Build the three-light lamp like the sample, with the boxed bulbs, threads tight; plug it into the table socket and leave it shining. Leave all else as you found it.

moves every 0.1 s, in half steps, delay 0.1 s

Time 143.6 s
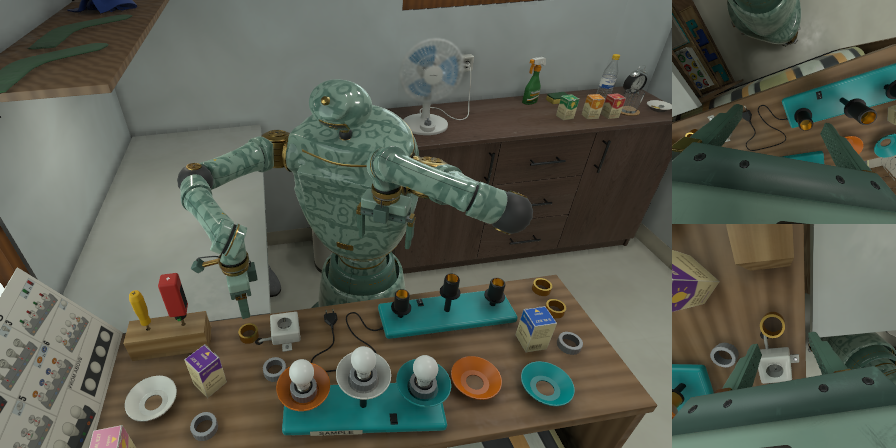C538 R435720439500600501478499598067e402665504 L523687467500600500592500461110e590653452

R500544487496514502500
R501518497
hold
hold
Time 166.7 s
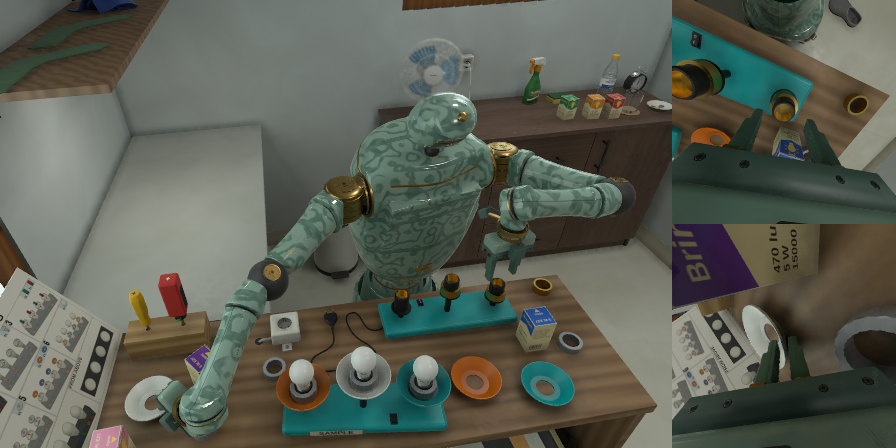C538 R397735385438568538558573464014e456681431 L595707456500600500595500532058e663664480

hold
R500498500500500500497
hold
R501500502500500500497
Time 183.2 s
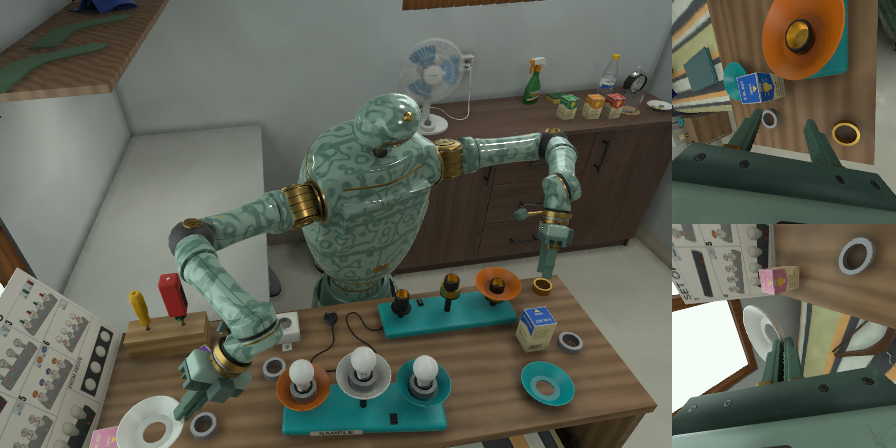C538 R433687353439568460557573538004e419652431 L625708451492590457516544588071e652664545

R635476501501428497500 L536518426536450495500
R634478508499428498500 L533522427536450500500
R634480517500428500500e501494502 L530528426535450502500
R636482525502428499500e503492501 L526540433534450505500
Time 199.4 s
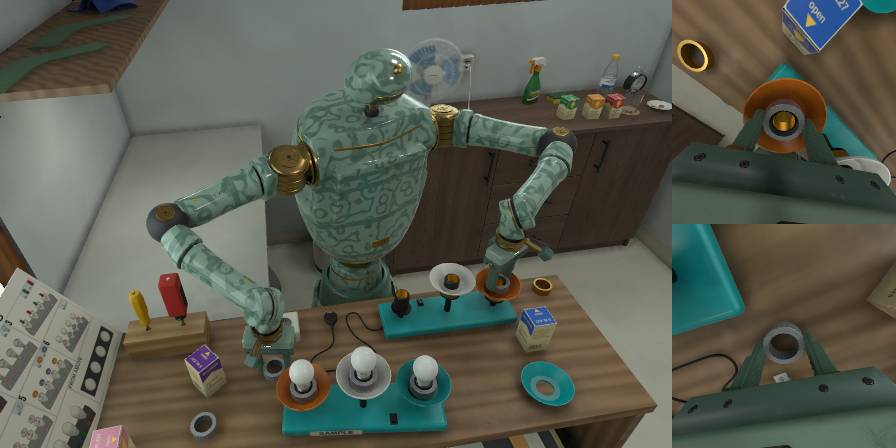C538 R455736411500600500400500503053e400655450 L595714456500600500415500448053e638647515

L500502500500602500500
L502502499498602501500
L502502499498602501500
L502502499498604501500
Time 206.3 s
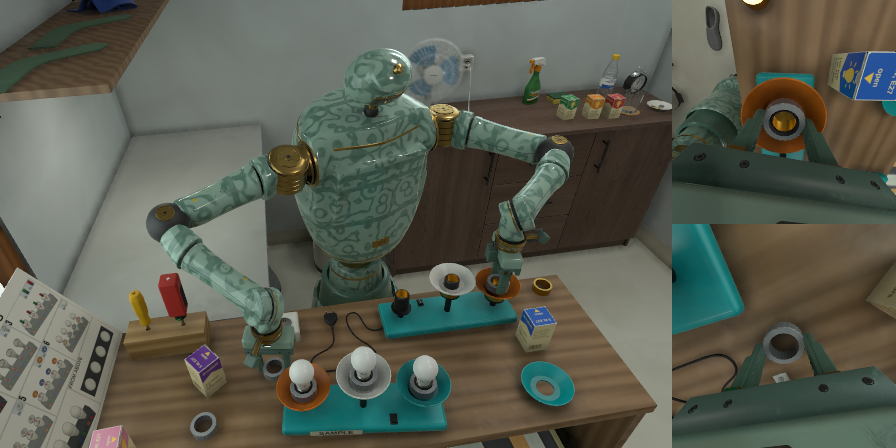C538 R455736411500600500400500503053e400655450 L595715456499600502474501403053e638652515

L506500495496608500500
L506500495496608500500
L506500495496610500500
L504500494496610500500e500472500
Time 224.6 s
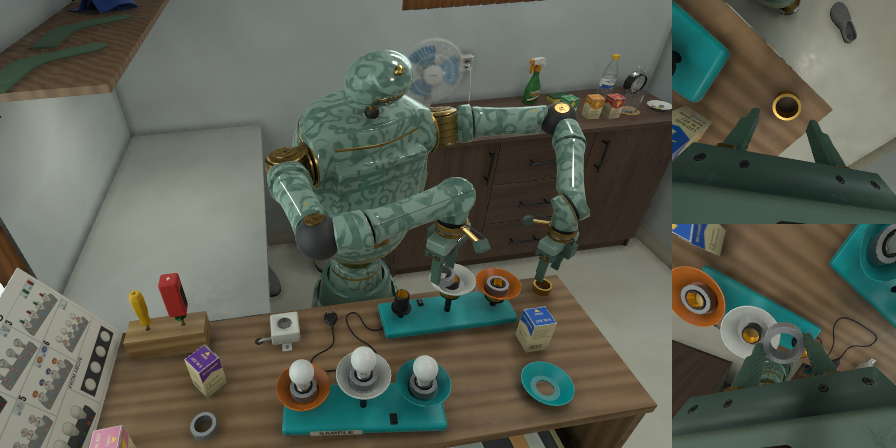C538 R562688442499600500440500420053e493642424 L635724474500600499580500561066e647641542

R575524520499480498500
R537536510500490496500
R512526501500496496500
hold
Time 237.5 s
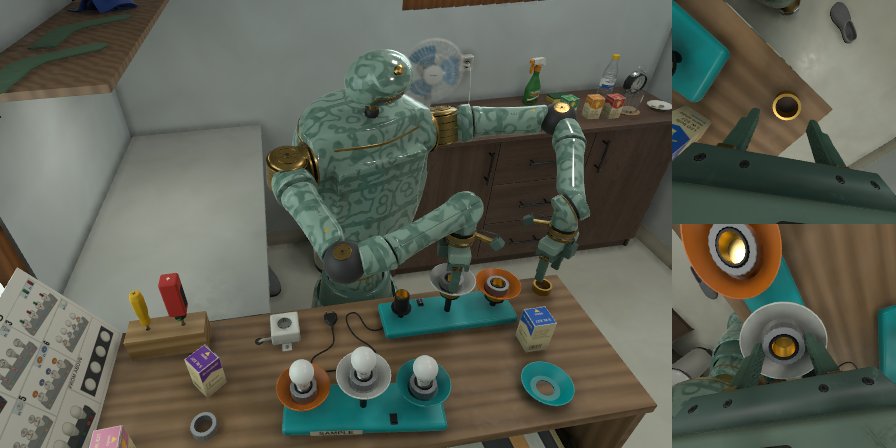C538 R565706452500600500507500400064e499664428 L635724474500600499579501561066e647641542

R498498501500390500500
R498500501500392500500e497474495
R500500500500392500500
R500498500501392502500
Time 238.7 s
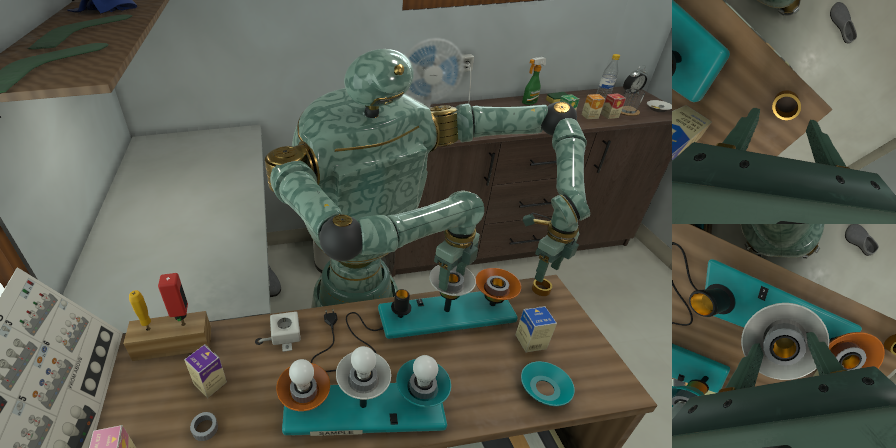C538 R565706452500600500556500583062e498646426 L635724474500600499579501561066e647641542

R498498501503390501500
R498498501501392502500
R500500500500392500500
R500500500500392500500e501488502
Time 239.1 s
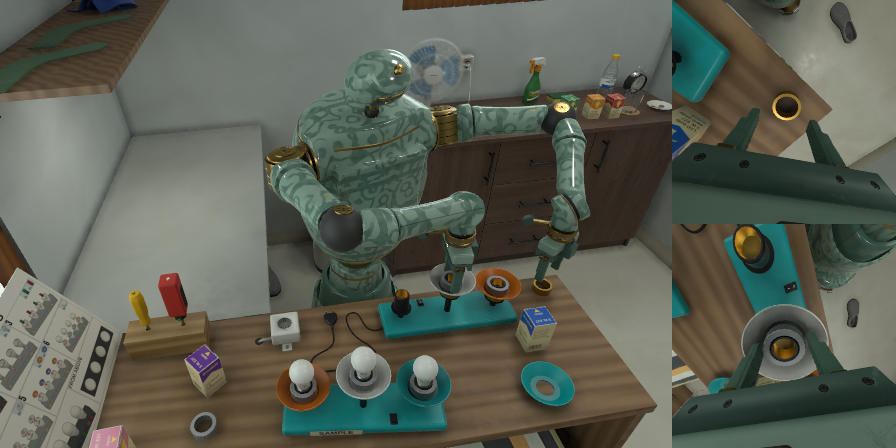C538 R565706452500600500477500597062e498641427 L635724474500600499580501561066e647641542

R498498501500392500500
R498498501501392502500
R498498501503392501500
R498500501503392501500
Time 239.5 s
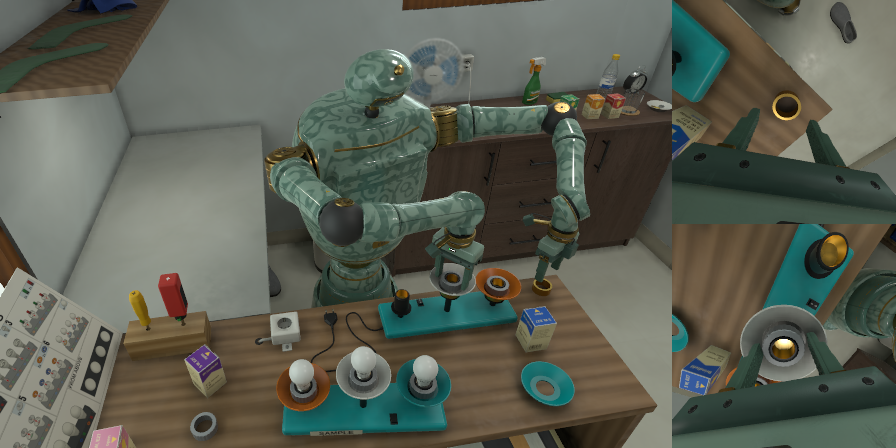C538 R565706452500600500413500549062e498637427 L635724474500600499580501561066e647641542

R500500500500392500500
R500498500500390500500
R498498501501390502500
R498498501501392502500
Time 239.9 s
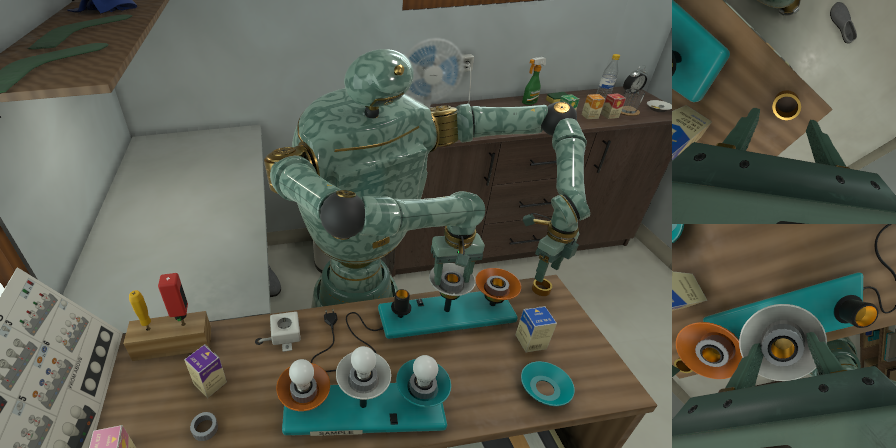C538 R565706452500600500405500469062e499634428 L635724474500600499579501561066e647641542

R500498500500392500500
R500500500500392500500
R498500501501406502488
R498498501500482500500
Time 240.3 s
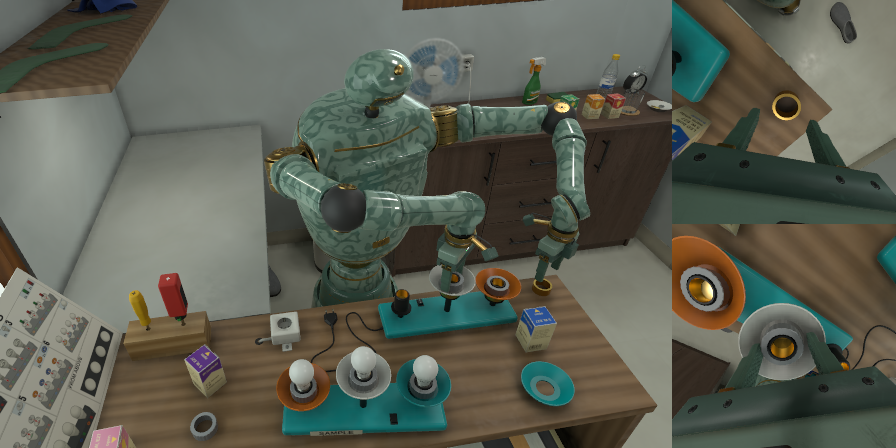C538 R565706452500600500456500410059e500631429 L635724474500600499579501561066e647641542

R499498498500566500500e497514495
R499498498500604500495
R499498498499610498500
R498498496497612499500
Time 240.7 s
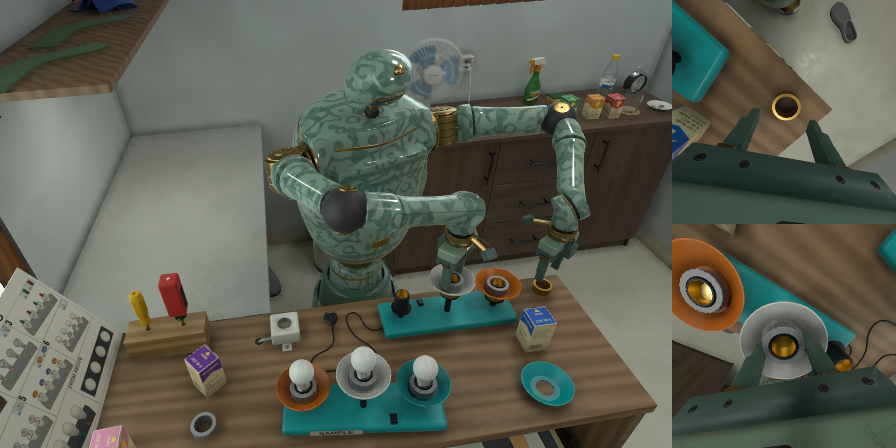C538 R565706453500600501423500437053e499634428 L635724474500600499579501561066e647641542

R498498496497612499500
R498498496497612499500
R498498496497612499500
R495498496497612499500
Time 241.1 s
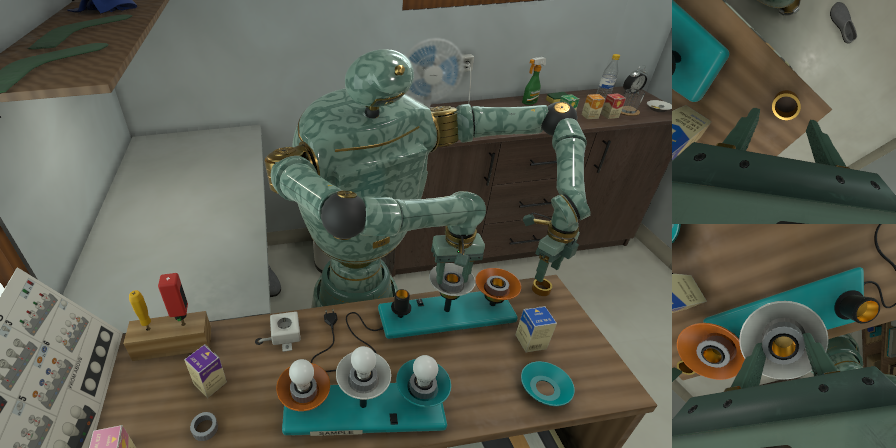C538 R566706453500600501401500514053e499636428 L635724474500600499579501561066e647641542

R495498496497612499500
R495498496497612499500e495522494
R494498496497612499500
R495498498497612499500
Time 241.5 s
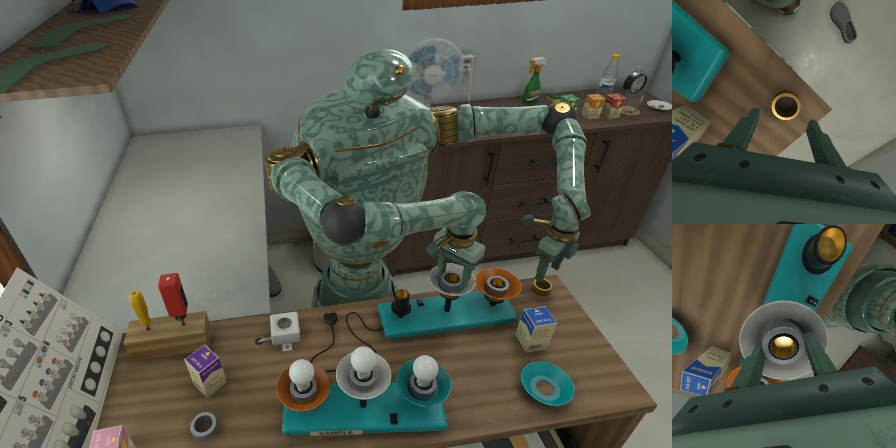C538 R566706452500600501442500582053e498641427 L636724474500600499579501561066e647641542

R495498498498612501500
R493498499498612501500
R493498499497612499500
R494498501498612501500
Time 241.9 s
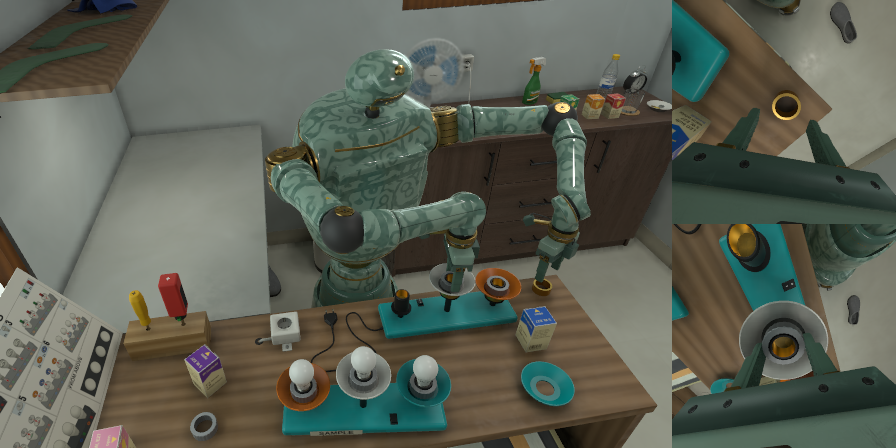C538 R566706452500600501521499598053e498645426 L636724474500600499579501561066e647641542

R494498501498612501500
R495496503498612501500e499528498
R495496503500612500500
R495496503500610500500
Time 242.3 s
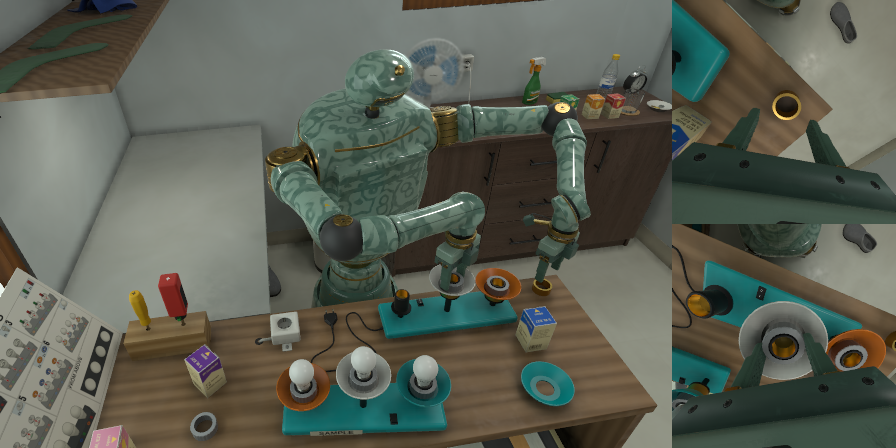C538 R566706452500600500586500551053e498651426 L635724474500600499580501561066e647641542

R496496505500610500500
R497496504500612500500
R497496504499612498500
R497496504499610498500
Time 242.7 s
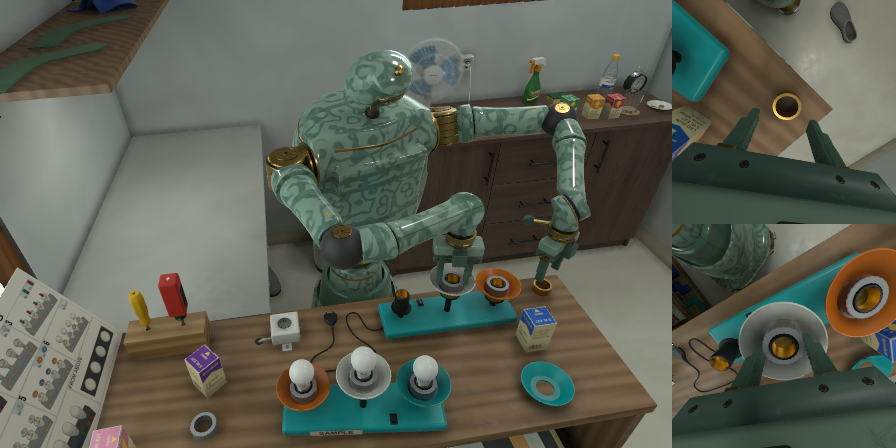C538 R565707452500600500596500472053e498656426 L635724474500600499580501561066e647641542

R499496503499612498500
R500496504499612498500e501534506
R500496504499612498500
R502496504499610498500
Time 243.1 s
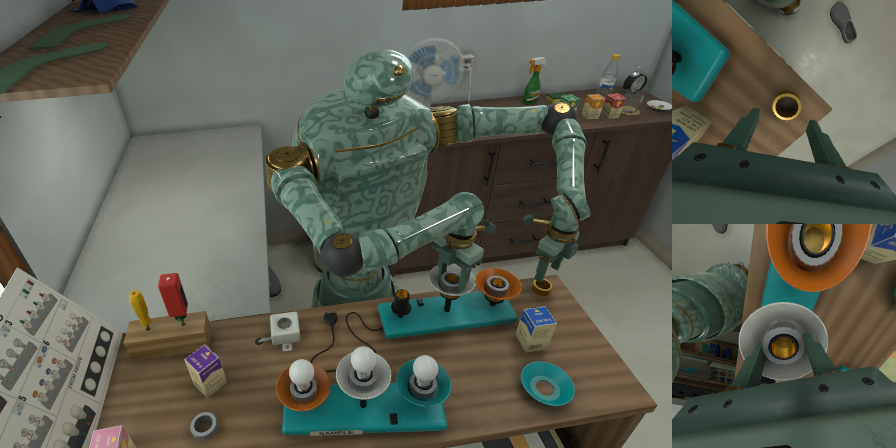C538 R565707452499600500544500410053e498662427 L635724474500600499580501561066e647641542

R501496502498604496500
R501496502498566496500
R501494502499526498500
hold
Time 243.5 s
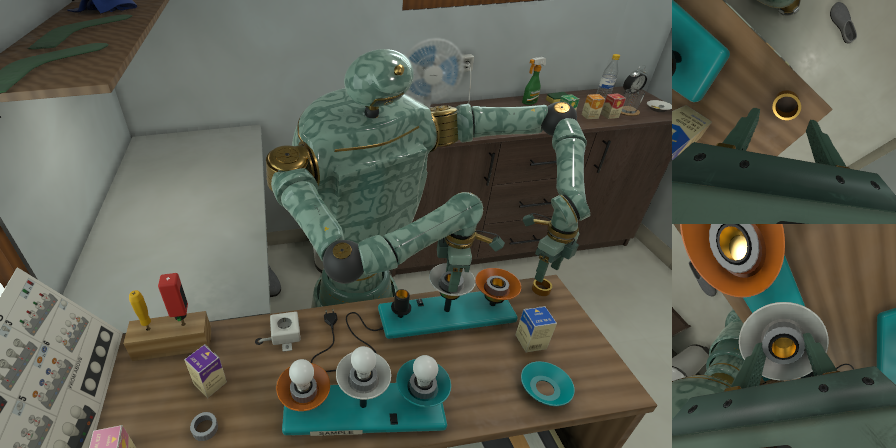C538 R565707452499600500487500401053e499666428 L635724474500600499580501561066e647641542

hold
R501496502499456498510
R501496502500412500500
R500496500500396500500
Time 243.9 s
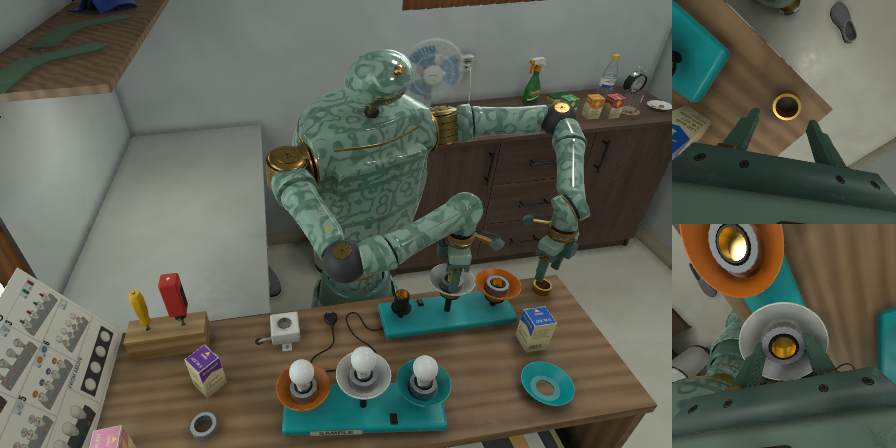C538 R565706452500600500509500400062e499663428 L635724474500600499580501561066e647641542

R499498498500396500500e497478495
R497498499500396500500
R498500501500394500500
R501500502501394502500
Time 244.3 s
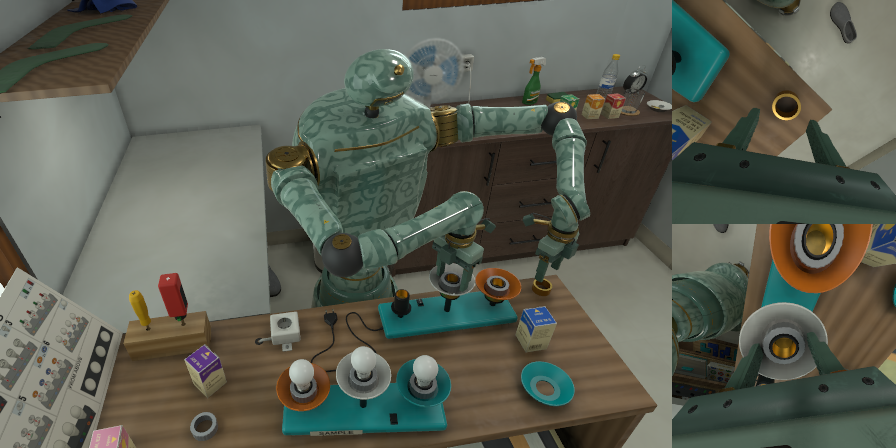C538 R565706452500600500577500437063e498658426 L635724474500600499579501561066e647641542

R501498502501396502500
R498498501500396500500
R497498499500396500500
R498498501501396502500
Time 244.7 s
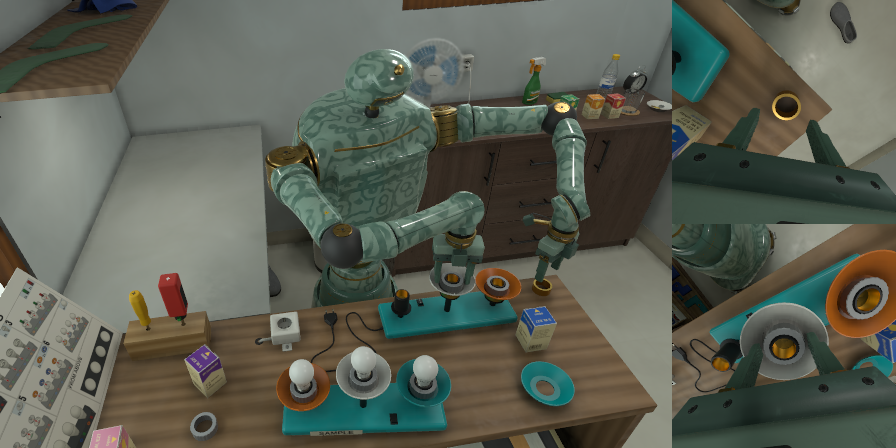C538 R565706452500600499599500512063e498651426 L635724474500600499579501561066e647641542

R500500500503394501500
R500500500502394499500
R498498501500410500486
R498498501500478500500e500502500
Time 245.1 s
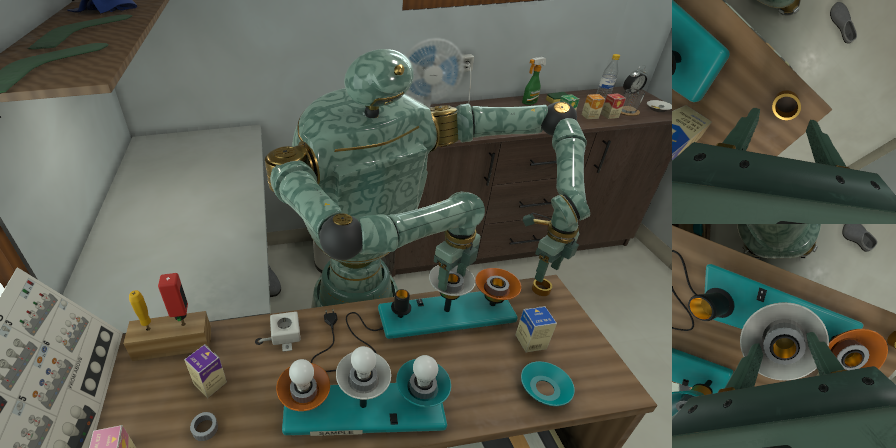C538 R565706452500600500562500578063e498646426 L635724474500600499580501561066e647641542

R500498500500550500500
R499498498499586498500
R499498498499592498500
R499498498499592498495
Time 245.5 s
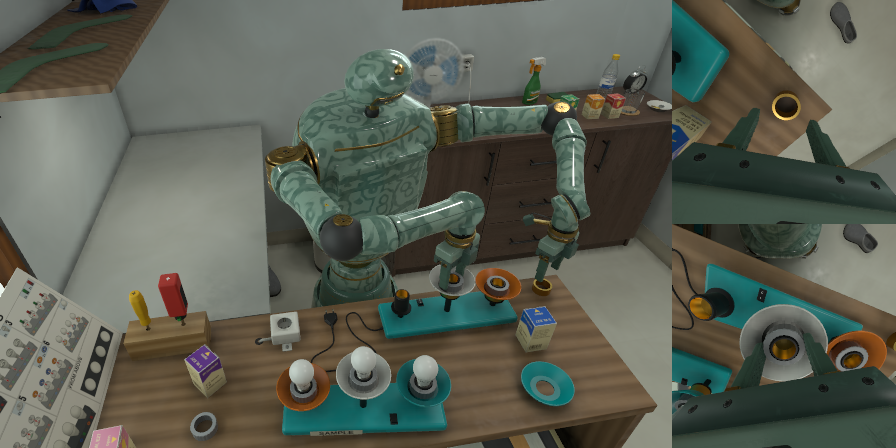C538 R565706452500600500585500553053e498650426 L635724474500600499579501561066e647641542

R499498498499594498500
R499498498499594498500
R499498498499592498500
R499498498499584498500
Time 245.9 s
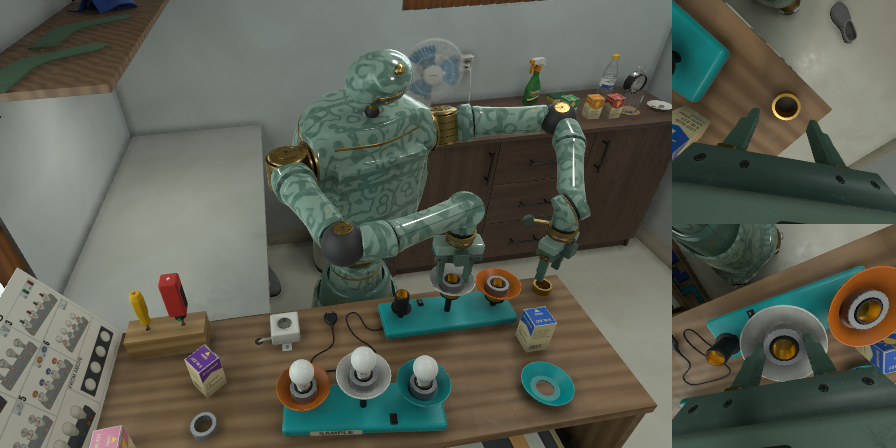C538 R565706452500600500599500488053e498654426 L635724474500600499579501561066e647641542

R497498499499578498500
R498498501498574501500
R498498501500568500492e502524504
R498498501500542500500
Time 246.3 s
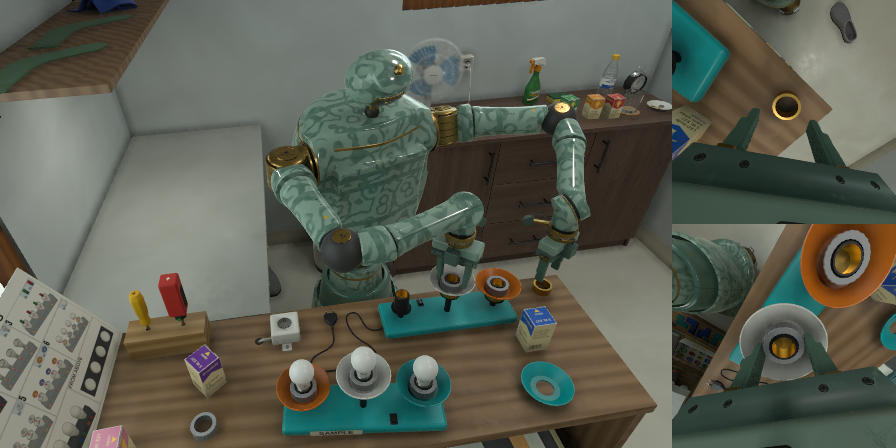C538 R565706452500600500578500437054e498658426 L635724474500600499580501561066e647641542

hold
R499500503500506500500
R499500503500504500504
hold
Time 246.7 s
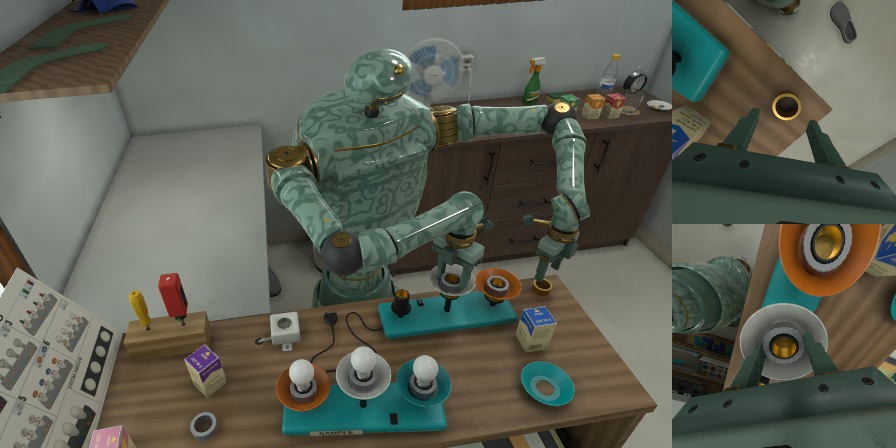C538 R565706452500600500570500428054e498659427 L635724474500600499580501561066e647641542

hold
L502530504500498500494
L504560507500496500492
L504560507500496500500
L502542504
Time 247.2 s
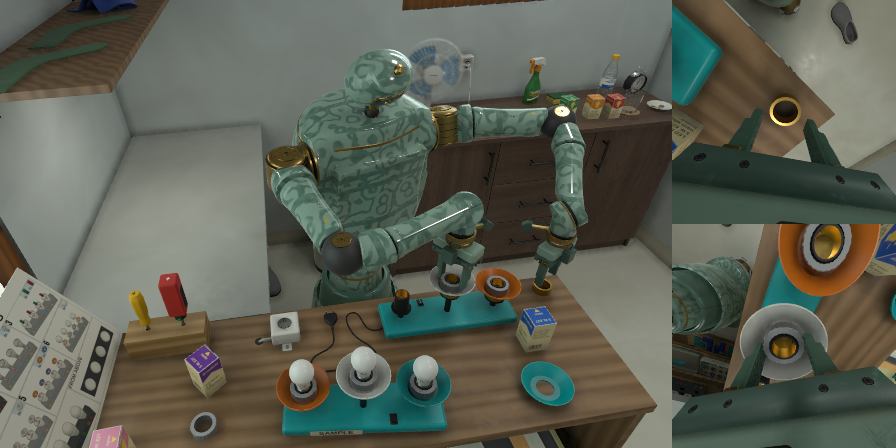C538 R565706452500600500570500428054e498659427 L636733475499600500578501562058e647646540

L498524501
L498512501
hold
hold
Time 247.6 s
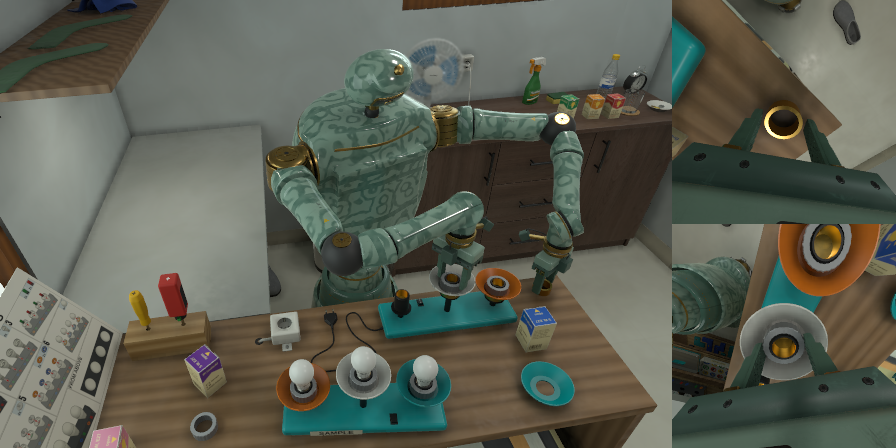C538 R565706452500600500569500428054e498659427 L636738475499600500578501562058e647647539

L500498500500500500485
hold
hold
hold
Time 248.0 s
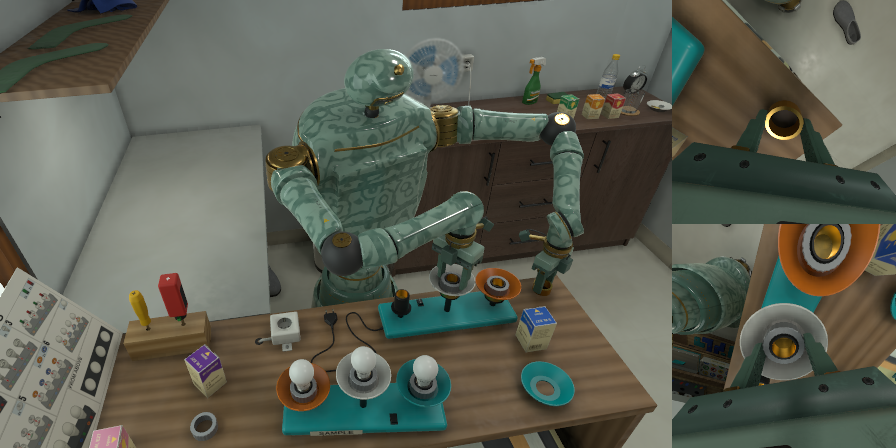C538 R565706452500600500569500428054e498659427 L636738475499600500578501562047e647647539

L498498501500500500495
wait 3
R498498501500502500510 L501500502
R498498501500502500508
hold
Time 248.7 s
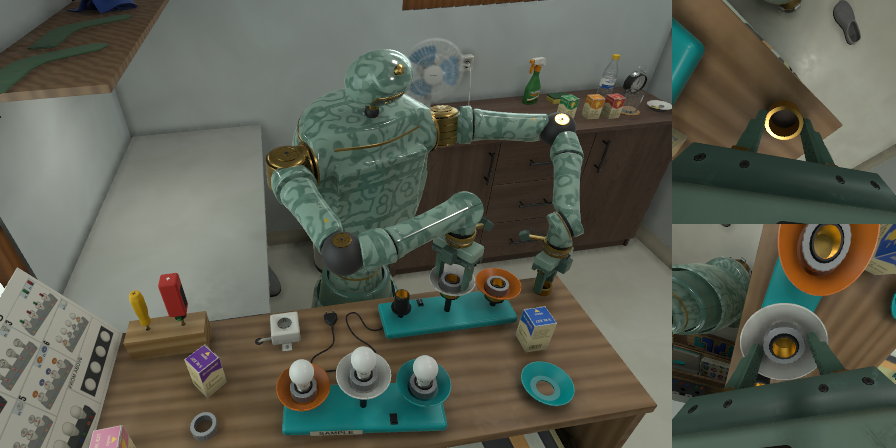C538 R565706452500600500569500427062e498659427 L636738475499600500578501562047e647647539

hold
R500478500500498500500 L496474502500496500500
R500438500501494502500 L494428501500490500500
R500420500505476504493 L475398504500474500500e499448521
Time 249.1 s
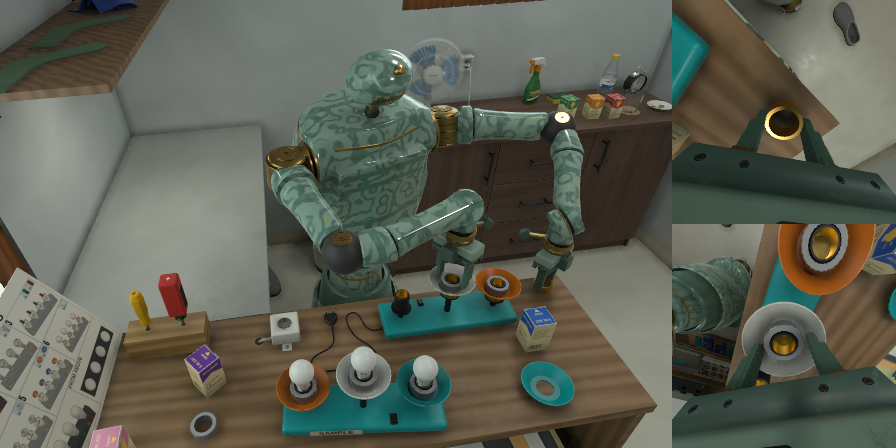C538 R565700452499600500570500429062e499655426 L636731475500600499576501565047e647644541

R500432496507450510500 L447394507503452501500e496450511
R503450487510432515494 L426402509503438501500
R508460476509428518500 L414410508503434501500
R513466469506428517493 L406416510503434501500
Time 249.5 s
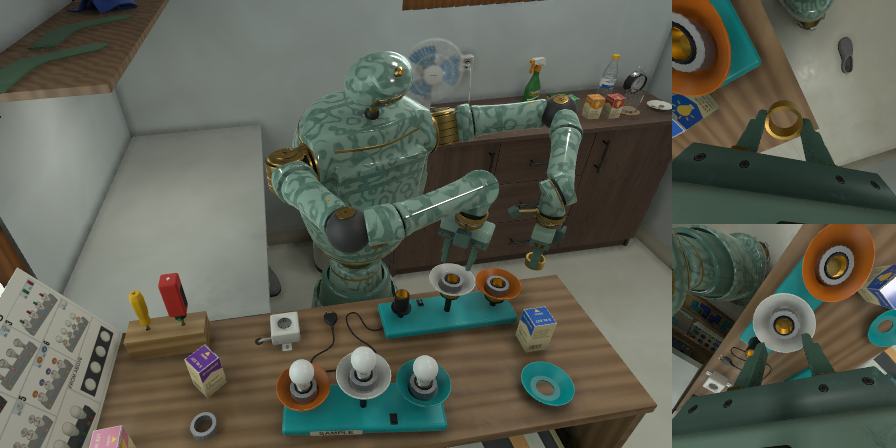C538 R566688449488599504594512467049e503641429 L622709476500600499542500591047e646635543

R515474463504426516500 L400422511503434501500
R518482457500426518494 L395428511503434501500
R521490453497426517500 L394432511503434501500
R522494451495426516494 L389442512503434501500
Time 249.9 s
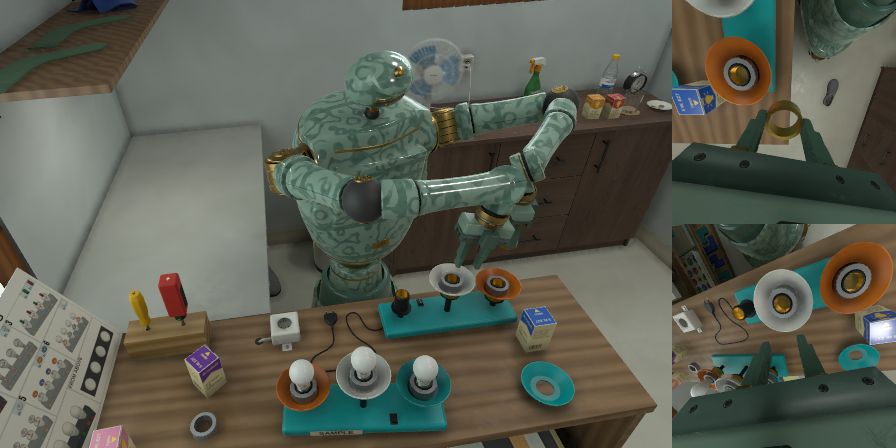C538 R570684440476597495594525521036e512630438 L600693478501600500493500600047e642627536

R522498451493426517500 L385458512501434502500
R522502451490426516493 L403486509500444500500
R524508450488424513500 L443522507501462502500
R526512451486424512494 L474532502501480502500
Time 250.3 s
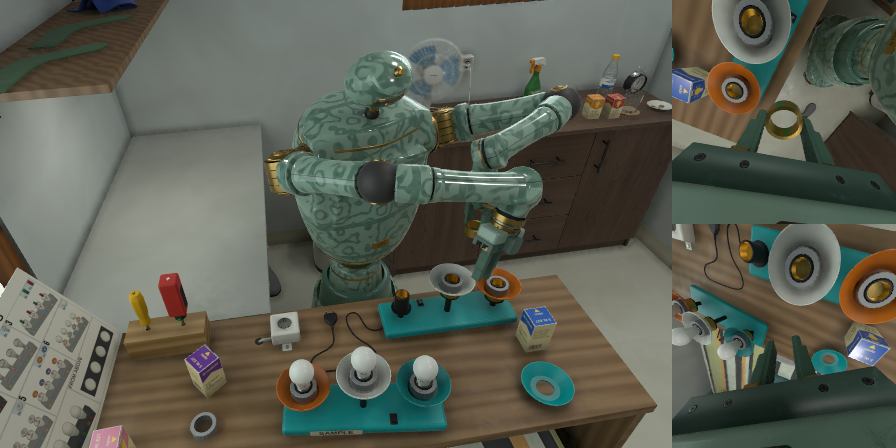C538 R575684429474593474566537565023e518627445 L580690479501600500455500589047e637625524

R530514453485426510500 L491518500
R530516453484426508497 L496504502
R529520456483426506500
R528524459484426504500e472514467
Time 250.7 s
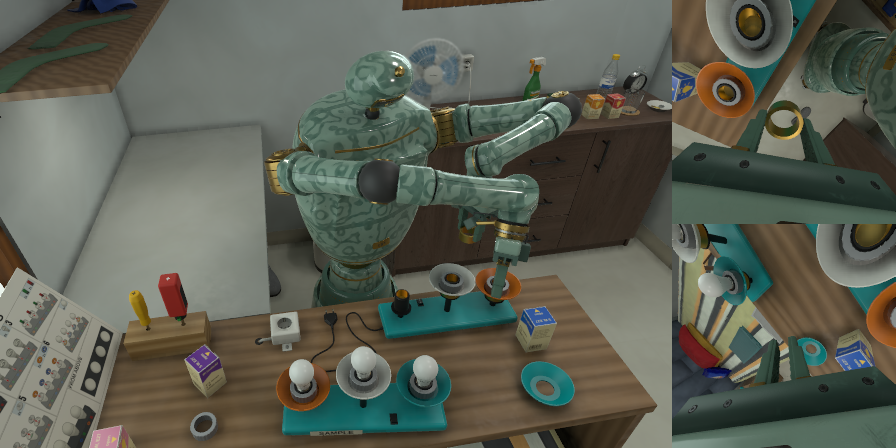C538 R582688419489587451520550584014e517628444 L579692479500600501452500588047e637626522

R530526462482426500500e460520457
R530528467483424497500e455520456
R528532472484424495500
R528536477485426492500
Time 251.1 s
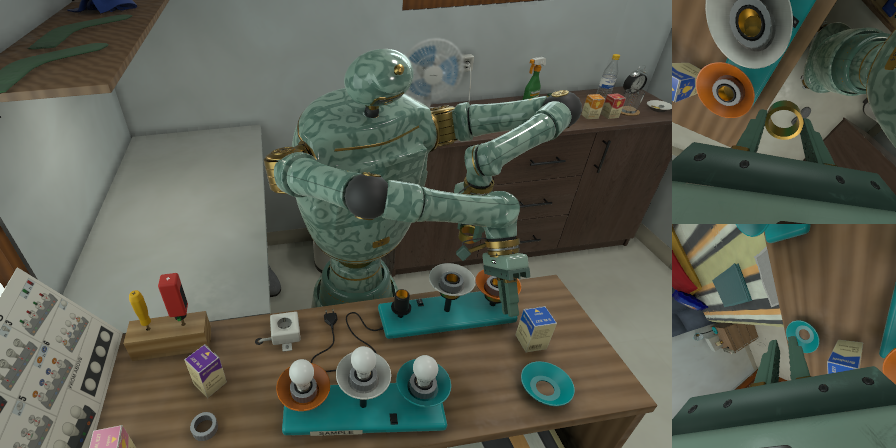C538 R589694411520579442474561575014e508632435 L579692479500600500452500588047e637626522

R527540482487426491500
R521542489487426488500 L500498500
R517544498488426486500
R511558504492442488500
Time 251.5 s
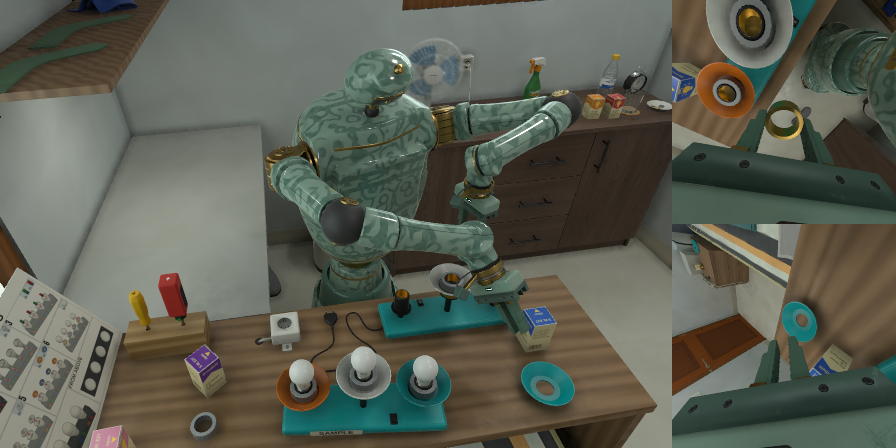C538 R594703408555571456445571544014e495642425 L579692479500600501452500588047e637626522

R505584504498472492500
R502590504
R499572503
R498542501500500500500
